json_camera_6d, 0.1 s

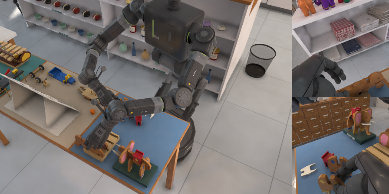R -146 28 1405, 66 36 66, 25 72 -65, 4, tips 14 36 124, 24 55 126, 6 56 125, -11 43 56, -22 42 51. L -249 207 1184, -32 48 82, 51 -64 58, 21, tips 15 -29 125, 23 -64 125, 6 -65 125, -10 -40 66, -21 -39 59. Base. Camera 1149, 0 -67 -74
{"right": {"position": [-0.146, 0.028, 1.405], "rotation": [0.710, -0.592, -0.382, 0.254, 0.721, -0.645], "gripper": 0.004, "thumb": [0.014, 0.036, 0.124], "index": [0.024, 0.055, 0.126], "middle": [0.006, 0.056, 0.125], "ring": [-0.011, 0.043, 0.056], "little": [-0.022, 0.042, 0.051]}, "left": {"position": [-0.249, 0.207, 1.184], "rotation": [-0.799, -0.600, 0.040, 0.509, -0.640, 0.575], "gripper": 0.021, "thumb": [0.015, -0.029, 0.125], "index": [0.023, -0.064, 0.125], "middle": [0.006, -0.065, 0.125], "ring": [-0.010, -0.040, 0.066], "little": [-0.021, -0.039, 0.059]}, "base": [0.000, 0.000, 0.000]}

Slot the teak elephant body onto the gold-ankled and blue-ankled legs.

{"right": {"position": [-0.146, 0.029, 1.407], "rotation": [0.711, -0.591, -0.381, 0.253, 0.721, -0.646], "gripper": 0.000, "thumb": [0.017, 0.054, 0.118], "index": [0.021, 0.044, 0.122], "middle": [0.006, 0.049, 0.121], "ring": [-0.011, 0.044, 0.055], "little": [-0.021, 0.041, 0.052]}, "left": {"position": [-0.249, 0.208, 1.183], "rotation": [-0.800, -0.599, 0.038, 0.507, -0.640, 0.577], "gripper": 0.021, "thumb": [0.015, -0.029, 0.124], "index": [0.023, -0.064, 0.125], "middle": [0.006, -0.065, 0.126], "ring": [-0.010, -0.040, 0.066], "little": [-0.021, -0.039, 0.059]}, "base": [0.000, 0.000, 0.000]}
